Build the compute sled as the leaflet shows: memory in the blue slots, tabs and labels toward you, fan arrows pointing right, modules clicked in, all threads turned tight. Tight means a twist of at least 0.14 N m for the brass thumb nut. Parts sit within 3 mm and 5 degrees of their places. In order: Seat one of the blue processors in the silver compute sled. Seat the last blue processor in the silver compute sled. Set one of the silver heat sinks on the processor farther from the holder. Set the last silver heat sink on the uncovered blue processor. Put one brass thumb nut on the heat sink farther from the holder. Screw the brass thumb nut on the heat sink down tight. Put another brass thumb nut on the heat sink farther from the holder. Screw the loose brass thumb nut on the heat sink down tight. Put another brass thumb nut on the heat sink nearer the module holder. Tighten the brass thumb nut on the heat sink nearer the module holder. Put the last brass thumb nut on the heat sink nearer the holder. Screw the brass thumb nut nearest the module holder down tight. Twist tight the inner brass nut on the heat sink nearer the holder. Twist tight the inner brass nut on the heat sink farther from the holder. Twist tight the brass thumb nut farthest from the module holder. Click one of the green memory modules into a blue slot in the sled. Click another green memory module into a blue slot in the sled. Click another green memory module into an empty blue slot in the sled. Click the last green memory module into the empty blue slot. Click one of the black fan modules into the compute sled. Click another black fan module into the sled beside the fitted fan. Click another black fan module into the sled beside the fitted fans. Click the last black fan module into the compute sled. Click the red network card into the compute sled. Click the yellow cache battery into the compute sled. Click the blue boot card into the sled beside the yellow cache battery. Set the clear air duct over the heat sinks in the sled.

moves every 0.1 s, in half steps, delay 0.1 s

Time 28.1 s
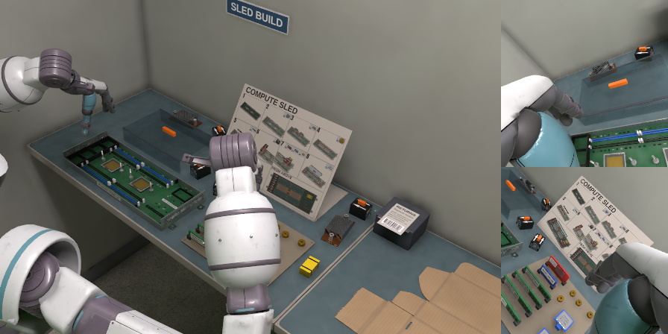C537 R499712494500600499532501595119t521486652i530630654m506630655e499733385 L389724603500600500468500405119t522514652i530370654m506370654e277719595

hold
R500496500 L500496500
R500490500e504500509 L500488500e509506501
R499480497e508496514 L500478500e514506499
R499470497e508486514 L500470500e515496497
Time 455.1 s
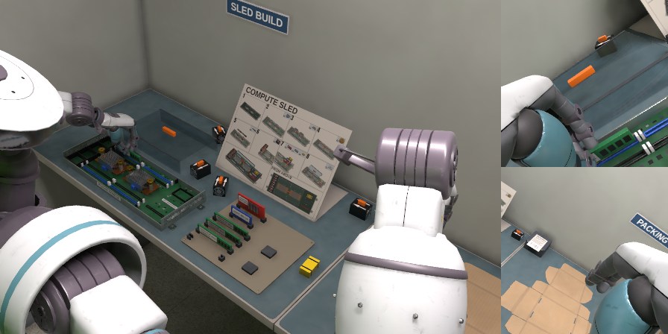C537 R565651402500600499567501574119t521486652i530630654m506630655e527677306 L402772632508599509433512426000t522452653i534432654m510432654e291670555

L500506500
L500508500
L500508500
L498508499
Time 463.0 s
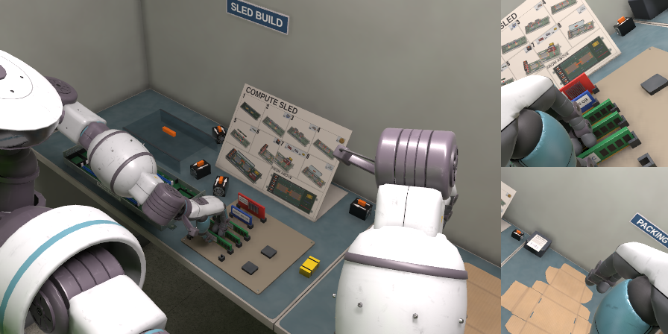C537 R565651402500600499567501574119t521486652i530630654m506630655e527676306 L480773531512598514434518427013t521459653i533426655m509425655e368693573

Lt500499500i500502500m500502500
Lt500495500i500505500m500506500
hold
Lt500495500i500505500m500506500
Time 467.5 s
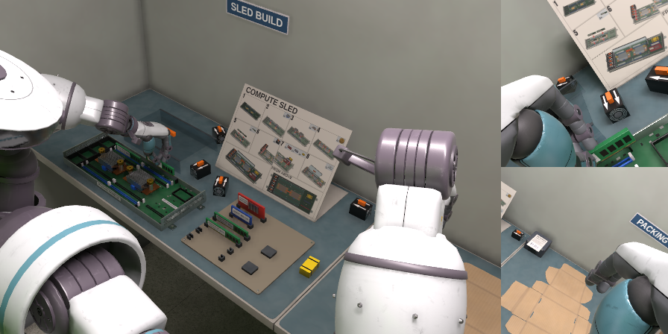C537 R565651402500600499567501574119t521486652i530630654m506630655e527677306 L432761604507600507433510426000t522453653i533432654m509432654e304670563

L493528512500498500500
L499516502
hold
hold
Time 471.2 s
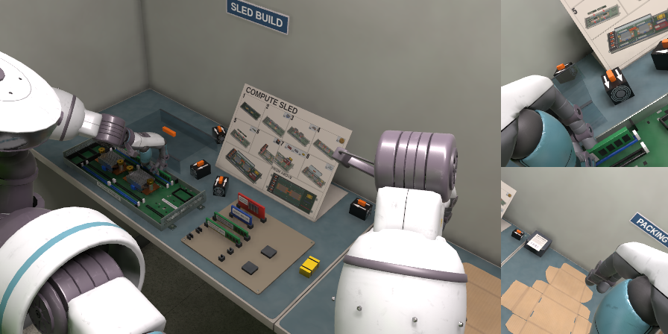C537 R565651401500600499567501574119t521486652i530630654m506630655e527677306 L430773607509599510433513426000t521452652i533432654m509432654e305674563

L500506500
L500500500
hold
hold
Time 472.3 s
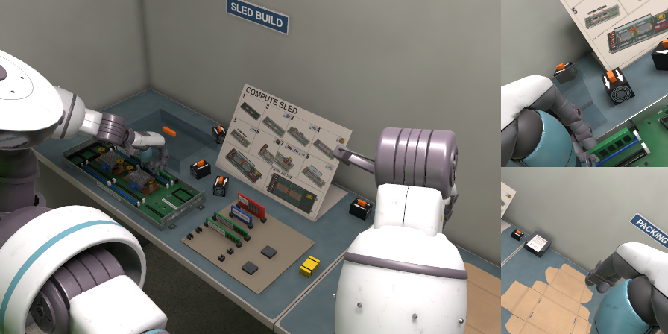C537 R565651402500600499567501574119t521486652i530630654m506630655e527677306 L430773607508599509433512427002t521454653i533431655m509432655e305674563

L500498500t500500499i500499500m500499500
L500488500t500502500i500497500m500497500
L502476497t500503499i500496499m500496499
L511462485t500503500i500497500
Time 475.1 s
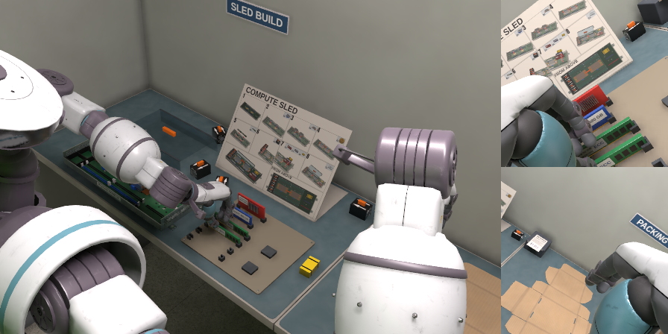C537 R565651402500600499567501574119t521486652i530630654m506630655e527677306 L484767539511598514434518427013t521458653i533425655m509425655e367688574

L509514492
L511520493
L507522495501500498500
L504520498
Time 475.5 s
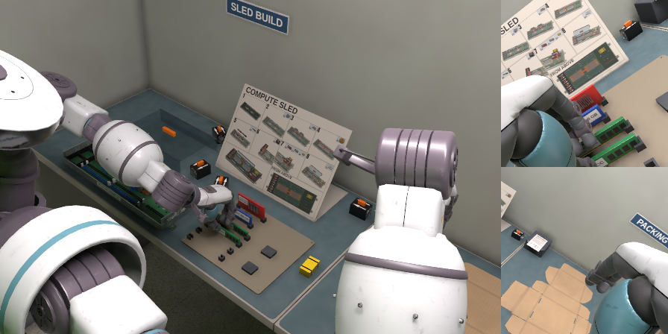C537 R565651402500600499567501574119t521486652i530630654m506630655e527677306 L486769538511598514434517427013t521458653i533425655m509425655e369690573

L500516500
L500510500
L500508500
L500504500
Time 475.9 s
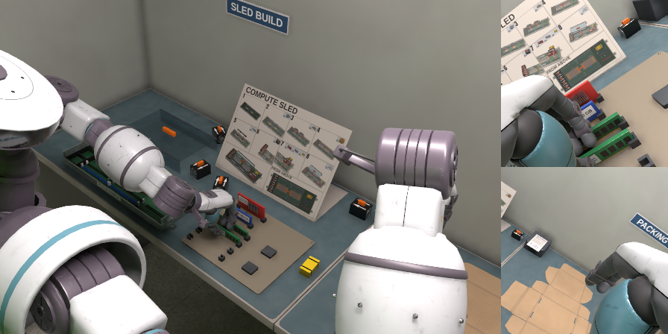C537 R565651402500600499567501574119t521486652i530630654m506630655e527677306 L486772537512598514434518427013t521458653i533425655m509425655e370692573

hold
hold
Lt501497500i500503500m500504500
Lt501496500i500505500m500505500
Lt500496500m500505500
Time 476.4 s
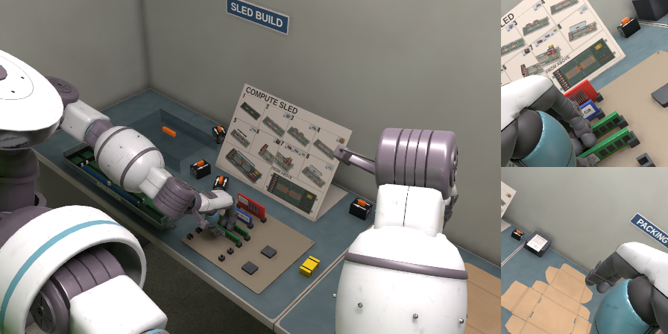C537 R565651402500600499567501574119t521486652i530630654m506630655e527677306 L486773537512598514434518427010t521457653i533427655m509427655e370693573

Lt500496500i500505500m500506500
Li500505500m500506500
Lt500501500i500501500m500501500
Lt501489497i499504498m499505497
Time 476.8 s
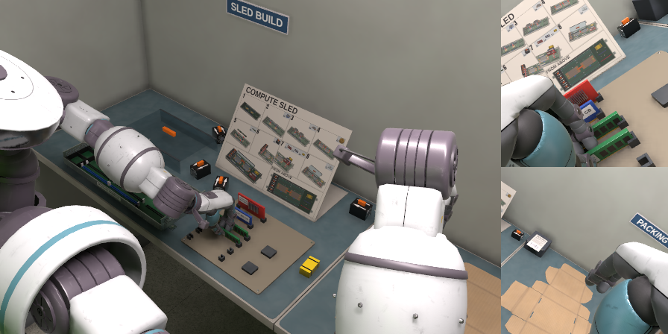C537 R565651402500600499567501574119t521486652i530630654m506630655e527677306 L486773537512598514434518427003t521455654i534431655m510432656e370693573

Lt502478492i498509496m498510494
Lt504470487i497514494m498514492
Lt504472488
Lt504472488i497514494m499515492
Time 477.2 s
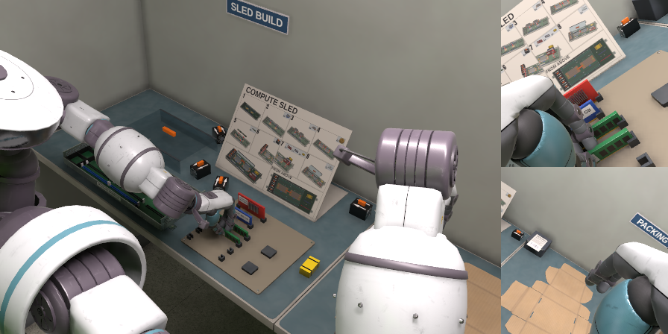C537 R565651402500600499567501574119t521486652i530630654m506630655e527677306 L486773537512598514434518427000t521453653i533432654m509432655e370693573

hold
hold
L500490500e503488502
L500480500
L500466500
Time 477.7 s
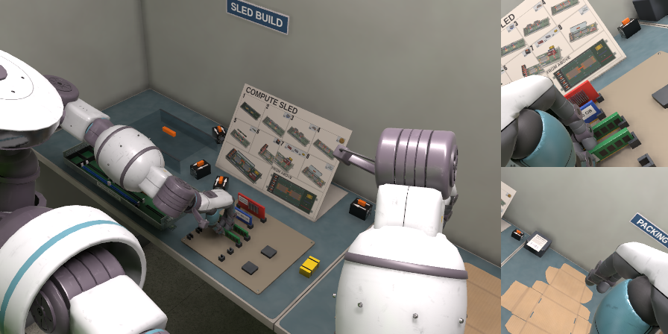C537 R565651402500600499567501574119t521486652i530630654m506630655e527677306 L486772537512598514434518427000t521452653i533432654m510432654e370692573

L500458500
L500462500
L500474500e502482504
hold
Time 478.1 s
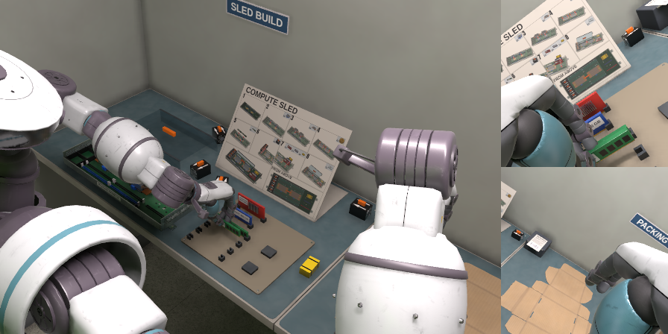C537 R565651402500600499567501574119t521486652i530630654m506630655e527677306 L486764537512598514434518427000t521452653i533432654m510432654e369688574

hold
L500500500
hold
L497498501
L494490503
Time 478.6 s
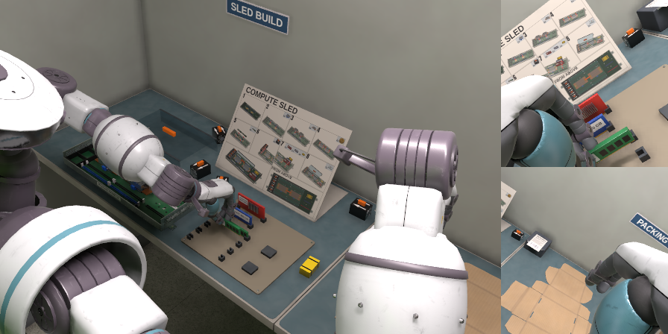C537 R565651402500600499567501574119t521486652i530630654m506630655e527677306 L486763537512598514434518427000t521452653i533432654m510432654e369687574

L485480510
L465480524499500502500
L444484537e428476505
L426490547497500501500e404472502
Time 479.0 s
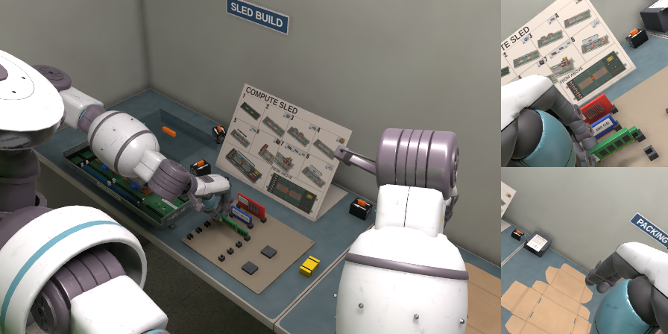C537 R565651402499600499567501574119t521486652i530630654m506630655e527677306 L482760540511598514434518427000t521452653i533432654m510432654e364685575

L419496552e391478497
L414502552497500501500e388482490
L415500555e386478485
L417498556496500502500
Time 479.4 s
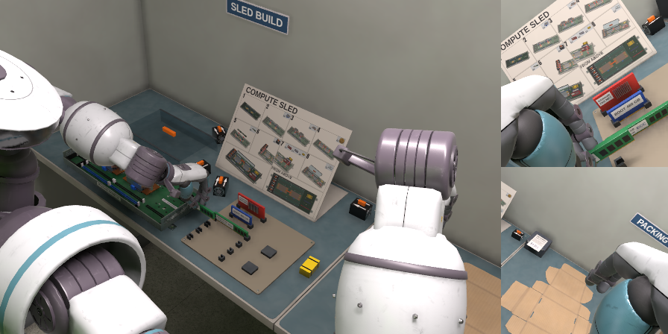C537 R565651402499600499567501574119t521486652i530630654m506630655e527677306 L463759552511599513434517427000t521452653i533432654m510432654e335678573

L417500556
L415500555
L415500555499500502500e396478463
L415500555e403476460
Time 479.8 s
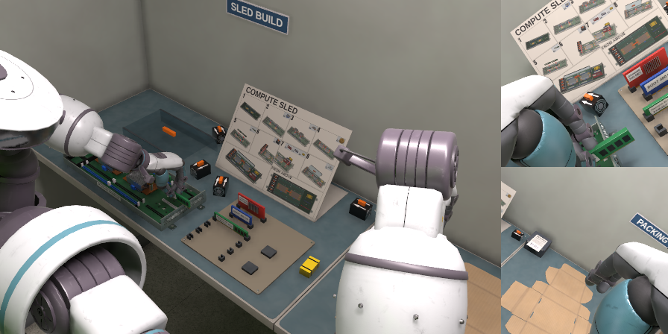C537 R565651402499600499567501574119t521486652i530630654m506630655e527677306 L444759564509599511434515426000t521452653i533432654m510432654e311674566

L418498554499500502500e406480455
L416502553496498502500e412486452
L417498556e414484448
L413502554
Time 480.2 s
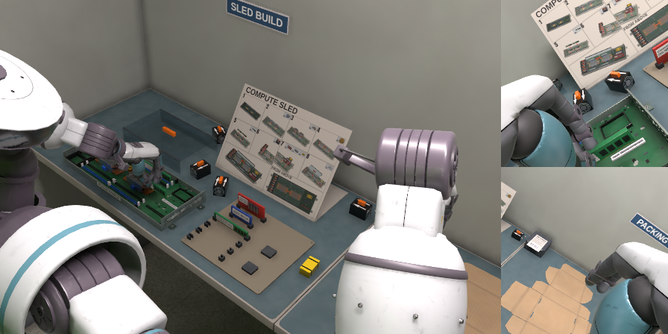C537 R565651402500600499567501574119t521486652i530630654m506630655e527676306 L428758574508599510434513426000t521452653i533432654m510432654e296671559

L415498555499500502500
L415502555
L417500556499500502500
L417500556497500501500
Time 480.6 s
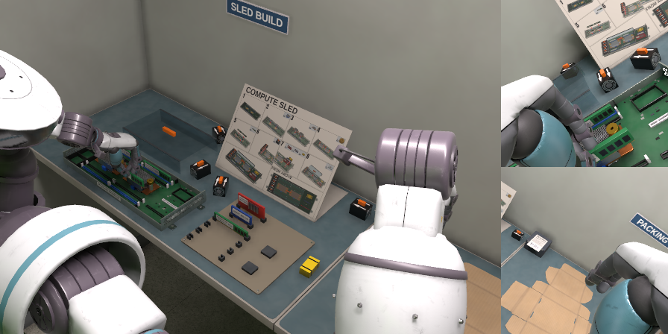C537 R565651402499600499567501574119t521486652i530630654m506630655e527677306 L407759588507599509434511426000t521452653i533432654m510432654e277668544

L415500555
L415502555499500502500e457494454
L418508554499500502500e464498463
L429522547e477498473
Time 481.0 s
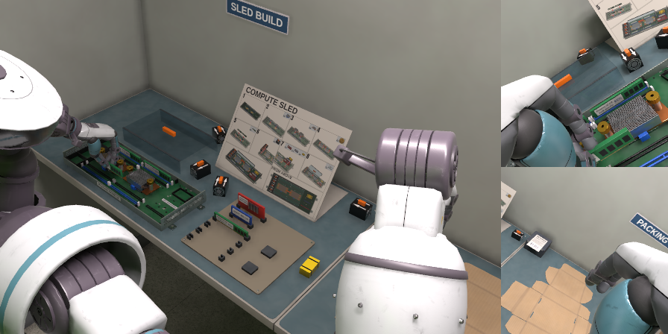C537 R565651402500600499567501574119t521486652i530630654m506630655e527677306 L391759598507599508434510426000t521452653i533432654m510432654e269667536

L446528538e487498486
L466538519499500502500e498502499
L489530507
L499518502
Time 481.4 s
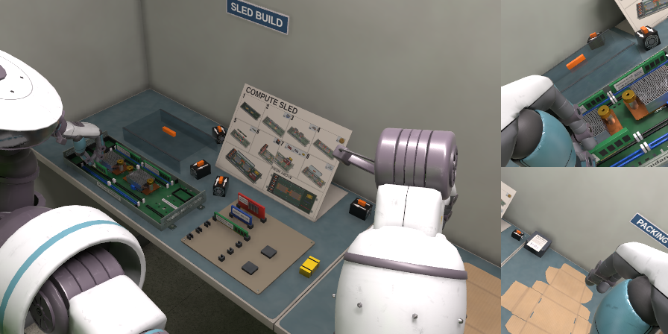C537 R565651402500600499567501574119t521486652i530630654m506630655e527676306 L379766606506600507433509426000t521452653i533432654m510432654e266667533

hold
hold
Lt503472488
hold
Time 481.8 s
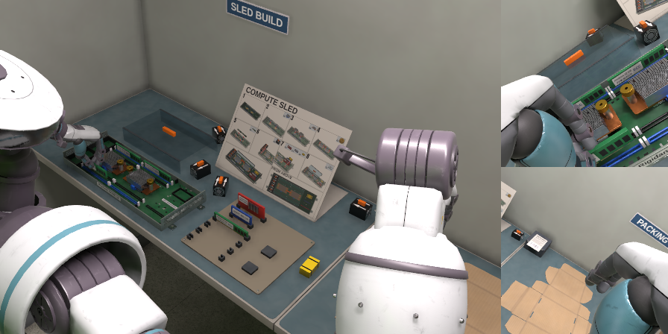C537 R565651402500600499567501574119t521486652i530630654m506630655e527676306 L379767606506600507433509426000t521452653i533432654m510432654e267667533

hold
L500502500
L501506498500502500500
L499510497
L498512499
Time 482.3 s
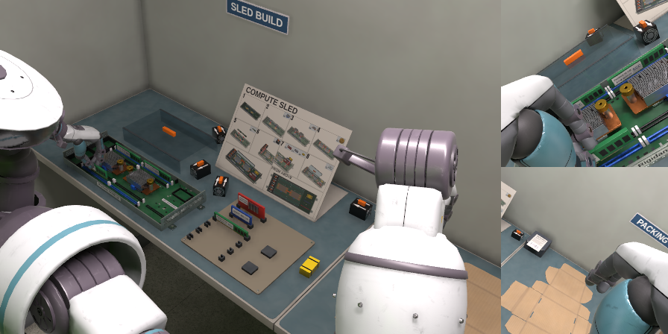C537 R565651402500600499567501574119t521486652i530630654m506630655e527676306 L379768606506600507433509427000t521452653i533432654m510432654e267667533

L500512500
L500512500
L500510500
L500508500
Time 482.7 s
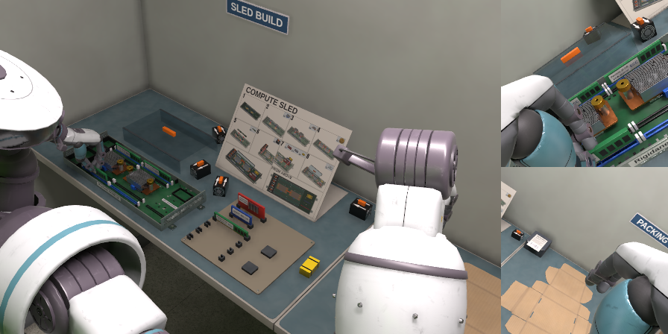C537 R565651402500600499567501574119t521486652i530630654m506630655e527676306 L379770606506600507433509427000t521452653i533432654m510432654e268667534

L500506500
L500506500
L500506500
L500506500
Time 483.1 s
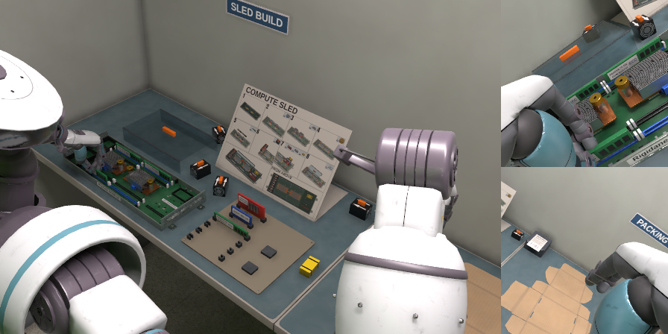C537 R565651402500600499567501574119t521486652i530630654m506630655e527676306 L379772606506600507433509427000t521452653i533432654m510432654e268667535

L500506500
hold
hold
L500512500
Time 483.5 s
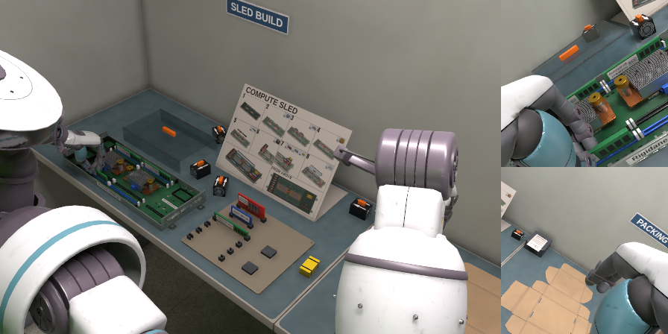C537 R565651402500600499567501574119t521486652i530630654m506630655e527676306 L379772606506600507433509427000t521452653i533432654m510432654e268667535

L500516500
L498520499
L498524499
L497528501
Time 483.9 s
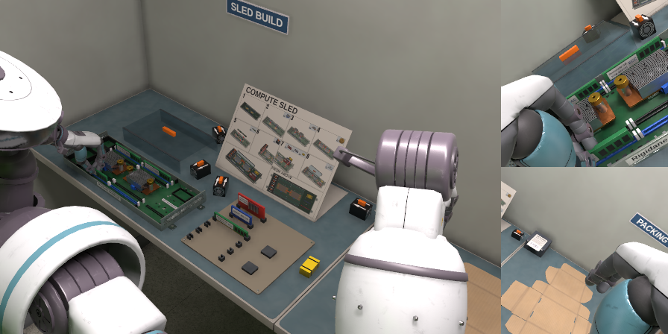C537 R565651401500600499567501574119t521486652i530630654m506630655e527676306 L379773606506600508433510427000t521452652i533432654m510432654e269667535

L497532501
L497536501
L498538499
L498540499
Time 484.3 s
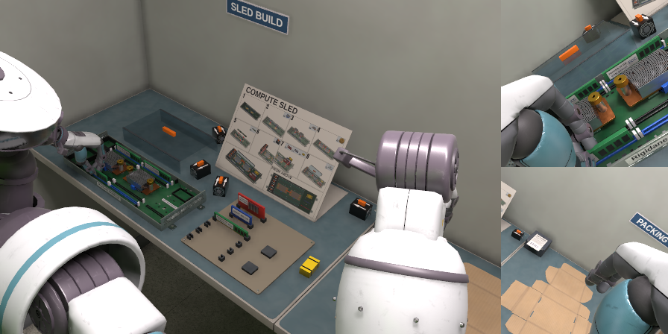C537 R565651401499600499567501574119t521486652i530630654m506630655e527677306 L379773606507599508433510427000t521452652i533432654m510433654e269667536

hold
hold
L497530501
L497522501
L498516499
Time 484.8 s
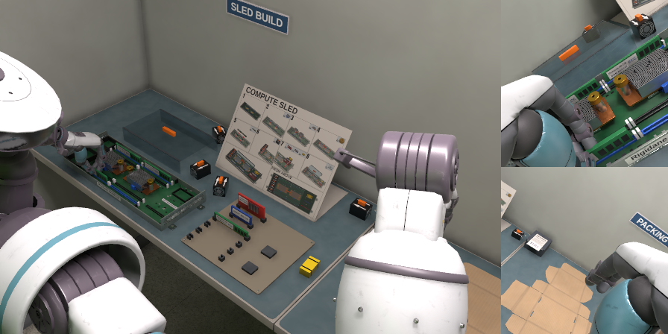C537 R565651401499600499567501574119t521486652i530630654m506630655e527677306 L379773606506600508433510427000t521452652i533432654m510433654e269667535

L498508499
L500502500
L500496500
L500494500
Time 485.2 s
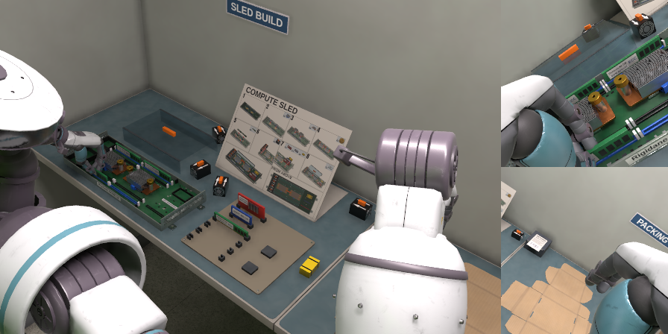C537 R565651402500600499567501574119t521486652i530630654m506630655e527677306 L379773606506600507433509427000t521452652i533432654m510432654e268667535

hold
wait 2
L498498499t502478492i498511496m498511495
L498500499t501493498i500504499m499504499
Lt500501500i500499500m501500500
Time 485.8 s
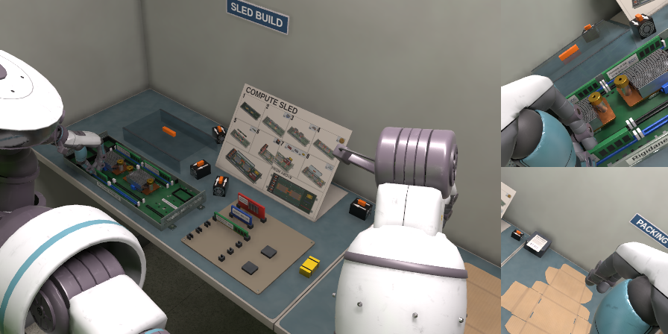C537 R565651402500600499567501574119t521486652i530630654m506630655e527676306 L379773606506600507433509427000t521453653i533432654m509432654e268667535

Lm501499500
L498498499i499499499m500499499
L499494497t500500499
L501484498t500502499i500497499m500498499
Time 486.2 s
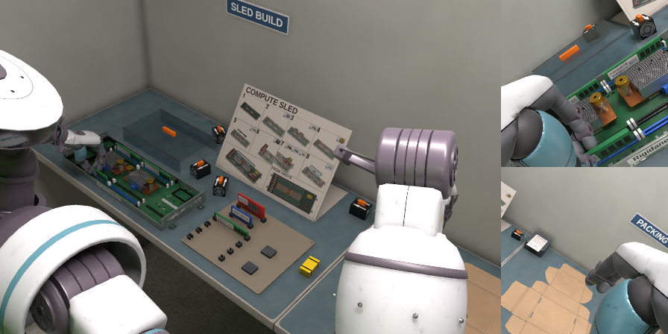C537 R565651402500600499567501574119t521486652i530630654m506630655e527676306 L378772606506600507433509427004t521455653i533430654m510430655e268667535

L504474498t500504499i500496500m500496499
L518462489t500503500m500495500
L538456478t500502501i501498501
L564466465501500498500
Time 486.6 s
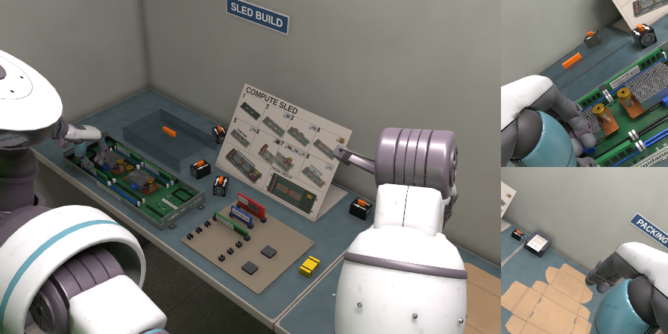C537 R565651402500600499567501574119t521486652i530630654m506630655e527676306 L381765604506600507433509427011t521458652i533426654m510426654e267666533

L582480458
L590492453m499500500
L591498451503500499500
L591500451
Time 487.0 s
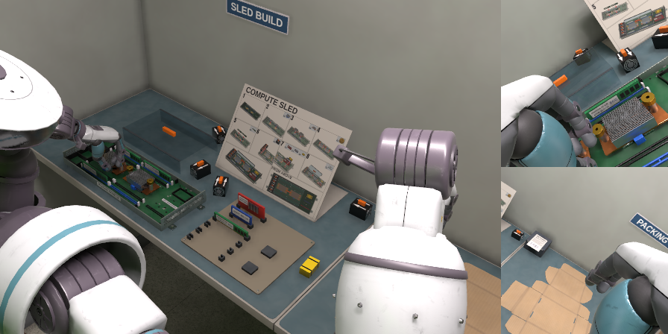C537 R565651402500600499567501574119t521486652i530630654m506630655e527676306 L399761595507599508433510426013t521458653i534426655m509425654e273667540

L591500451
L591498451501500498500e569508556
L591498451
L591496451503500499500
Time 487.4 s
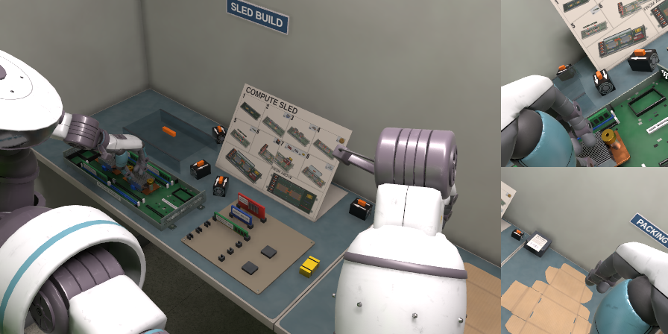C537 R565651402500600499567501574119t521486652i530630654m506630655e527676306 L419761585508599509433512426013t521458653i534426655m509425654e286670551

L589502450
L591500451501500498500e587512550
L589498450e593510547
L589498450503500499500e598514543
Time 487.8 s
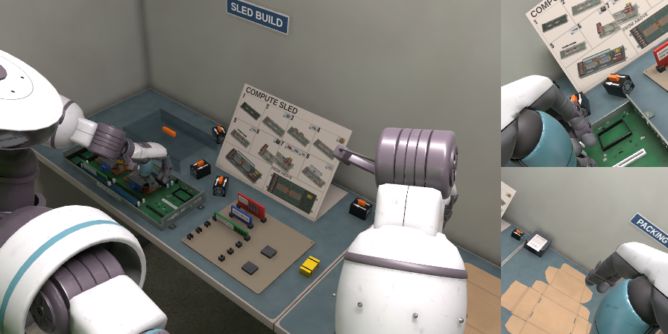C537 R565651402500600499567501574119t521486652i530630654m506630655e527676306 L438760574509599510434513426013t521458653i534426655m509425654e304673563

L591500451503500499500e602516538
L591498451501500498500e606516533
L589500450501500498500e607518527
L590498453e608518521
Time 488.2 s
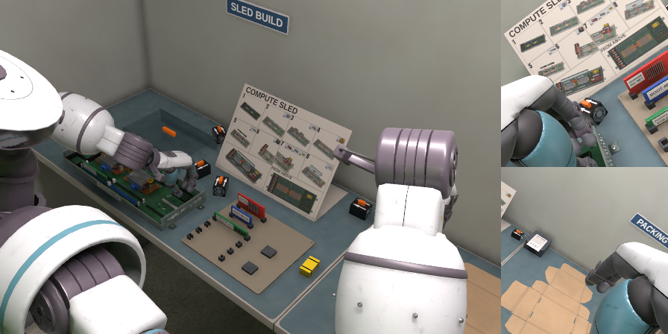C537 R565651402500600499567501574119t521486652i530630654m506630655e527676306 L458760563509599511434515426013t521458653i534426655m509425654e327676571

L590498453504500498500e611516516
L589502450e611518511
L588504452e610520506
L581512457501500498500e598522499
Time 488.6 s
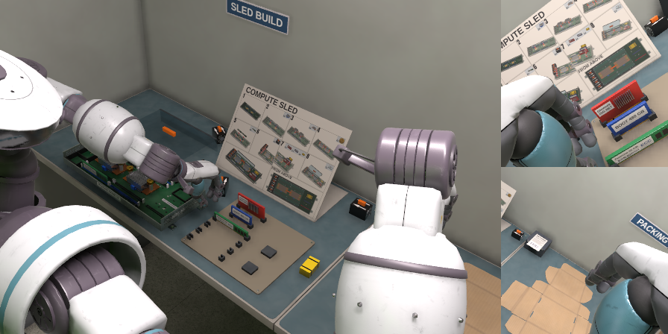C537 R565651402500600499567501574119t521486652i530630654m506630655e527676306 L478760553510599513434516426013t521458653i534426655m509425654e351680575

L567524465e582526494
L541528477e552524493
L516528488501500498500e526520494
L505516496e509510496
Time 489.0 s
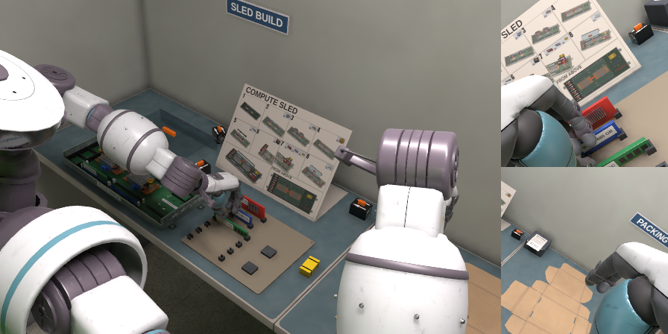C537 R565651402499600499567501574119t521486652i530630654m506630655e527677306 L490765546511599513434517426013t521458653i534426655m509425654e368685575

Le501504498
L499500502500500500500
hold
L500502500
